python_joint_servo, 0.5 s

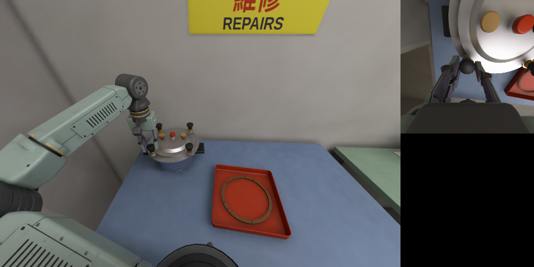R joints -76 104 74 101 72 103 147, 664 185 180, 0 0 -100, 5 -100 0, 32. Torso joints 619. Base. Camera 243 -4 562, 79 -4 -61, -5 -100 0
arm.servo_j([-1.323, 1.821, 1.285, 1.767, 1.265, 1.791, 2.572])
arm.gripper.move(0.032)
torso.move(0.619)
base.move(0.000, 0.000, 0.000)

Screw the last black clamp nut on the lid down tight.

arm.servo_j([-1.325, 1.819, 1.283, 1.771, 1.265, 1.793, 2.589])
arm.gripper.move(0.043)
